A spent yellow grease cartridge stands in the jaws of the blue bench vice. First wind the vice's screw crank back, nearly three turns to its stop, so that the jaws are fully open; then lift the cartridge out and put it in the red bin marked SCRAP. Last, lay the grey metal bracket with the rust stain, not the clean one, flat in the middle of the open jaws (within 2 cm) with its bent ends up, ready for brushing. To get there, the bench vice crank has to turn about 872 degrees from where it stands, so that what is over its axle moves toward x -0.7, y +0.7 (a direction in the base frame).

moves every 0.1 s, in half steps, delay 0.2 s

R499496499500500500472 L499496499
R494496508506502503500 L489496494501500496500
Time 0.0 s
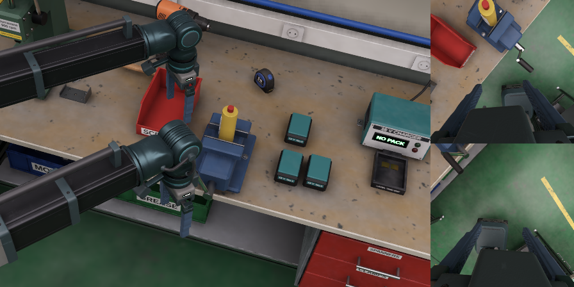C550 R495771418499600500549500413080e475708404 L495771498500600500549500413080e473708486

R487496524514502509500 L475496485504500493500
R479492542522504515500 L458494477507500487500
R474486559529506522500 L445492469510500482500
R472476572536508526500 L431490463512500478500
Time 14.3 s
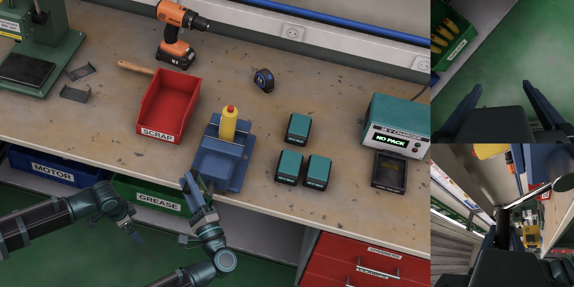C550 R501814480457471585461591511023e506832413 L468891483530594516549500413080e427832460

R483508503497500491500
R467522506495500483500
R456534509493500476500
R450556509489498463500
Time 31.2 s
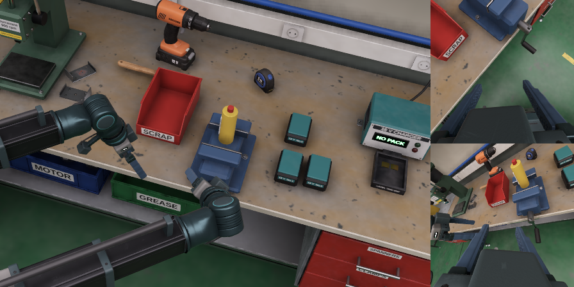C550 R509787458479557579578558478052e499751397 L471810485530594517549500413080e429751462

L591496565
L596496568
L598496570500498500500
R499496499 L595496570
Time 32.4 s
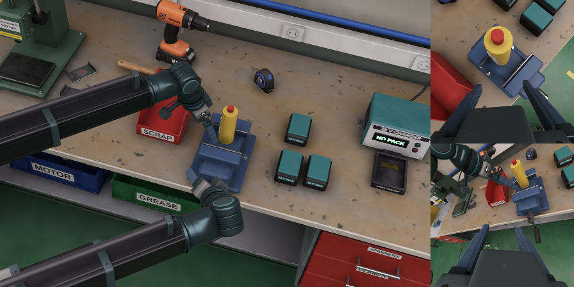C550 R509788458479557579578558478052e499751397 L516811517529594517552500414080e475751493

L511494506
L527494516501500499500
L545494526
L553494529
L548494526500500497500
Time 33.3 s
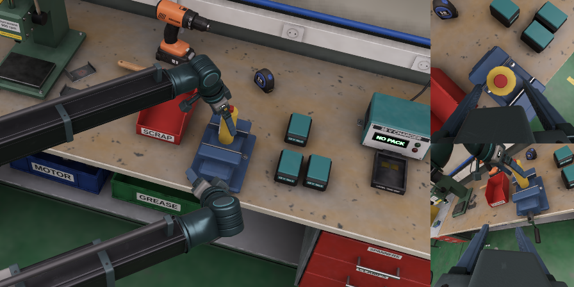C550 R509788458479557579578558478052e499751397 L530810525531593518552499414080e488751500

L513494507
hold
hold
L499494499500500500460
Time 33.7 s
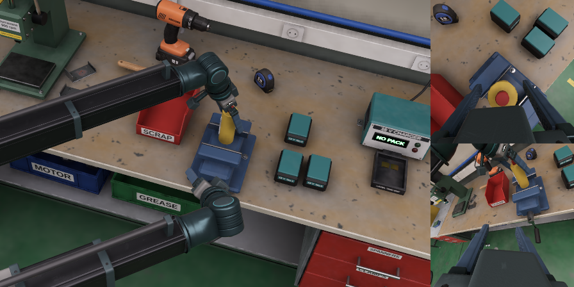C550 R509788458479557579578558478052e499751397 L534810527531593518552499414080e492751503

L499494499500500500460
L499494499500500500460
hold
L499494499500500500463
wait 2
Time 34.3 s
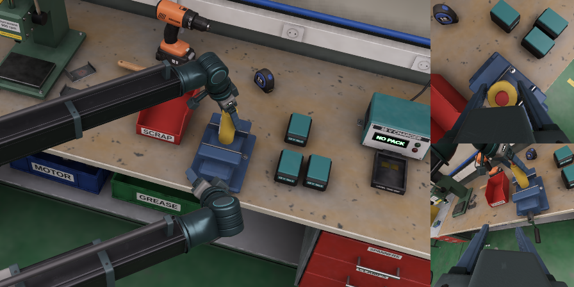C550 R509788458479557579578558478052e499751397 L534810527531593518552499414052e492751503

hold
hold
L499494499500500500490
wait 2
L489490494503500494500
L479482490507500487500
L466474485513498482500
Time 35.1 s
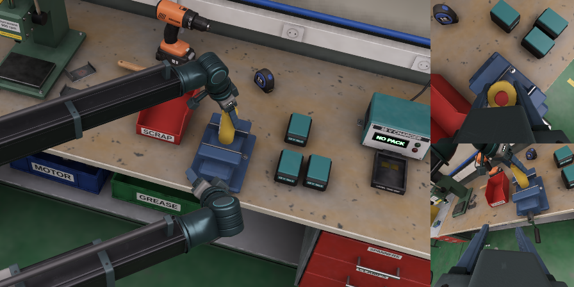C550 R509788458479557579578558478052e499751397 L534810527531593518552499414043e492751503

L458466485515496478500
L445462489515496475500
L431460497516494476500
L416470517510490485500
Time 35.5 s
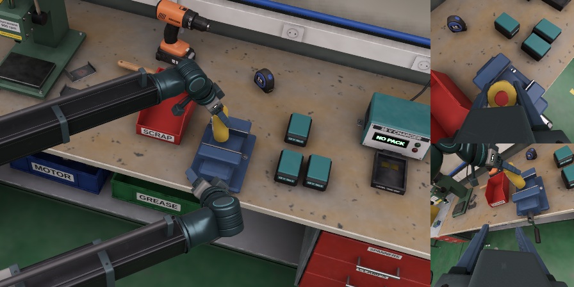C550 R509788458479557579578558478052e499751397 L526805524544585527553500415043e479751496

L406486538503488494500
L408494558500488500500
L415496568500488500500
L425496578500488500500
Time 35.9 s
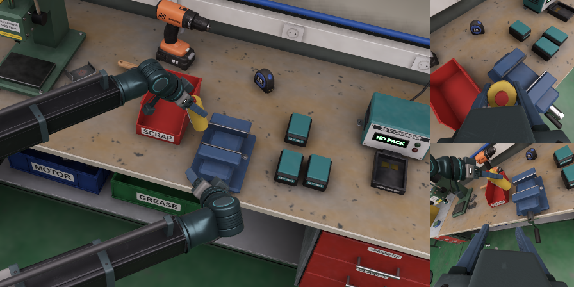C550 R509788458479557579578558478052e499751397 L508801530550579536559499419043e458751492

L435496585499488501500
L448500590499488504500
L459506590494488508500
L477518577487490515500
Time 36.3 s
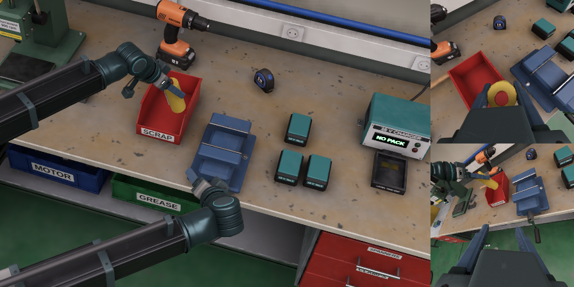C550 R509788458479557579578558478052e499751397 L492801548546579540566499425043e445751504

L493526562481492521500
L502524545480496519500
L502518534483498517500
L501510521487498513500
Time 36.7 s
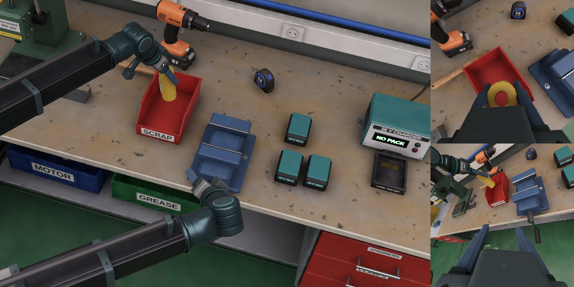C550 R509788458479557579578558478052e499751397 L489807564534588534571500430043e448751523

L501504513491498508500
hold
L497496500499500501500
L499494499
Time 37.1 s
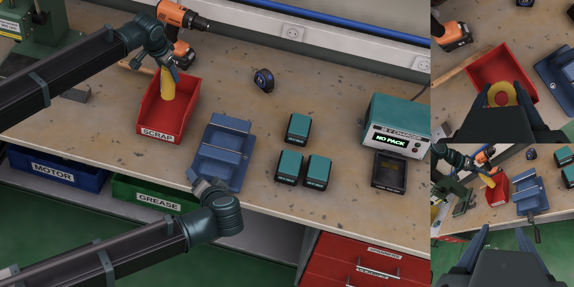C550 R509788458479557579578558478052e499751397 L489810569526593526572499431043e455751534

hold
R499498499
R499504499e501508501 L499502499e503508500
R499520499e501524501 L497518497e503524500
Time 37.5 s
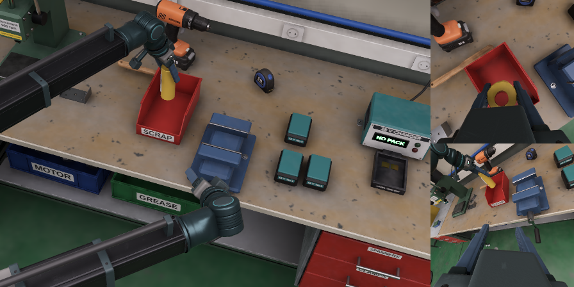C550 R509788458479557579578558478052e499751397 L489810569526593526572499431043e455751535

R499536499e501538501 L499534499e504538501
R499548499e501544504 L499546499e507544504
R499554499e501544507 L499554499e510544507
R499548499e501544504 L499550499e507544504
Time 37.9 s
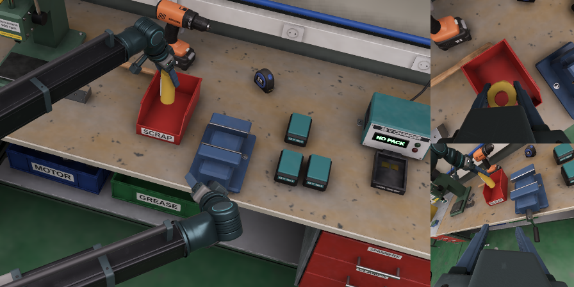C550 R509794458480558579579558478052e499756397 L489816569526593526572499431043e455756535

R499546499e501542501 L499548499e504542501
R499546496e501544501 L499548496e503544500
R499540496e501544499 L497542497e500544497
R499524499e503536497 L499528499e497536494
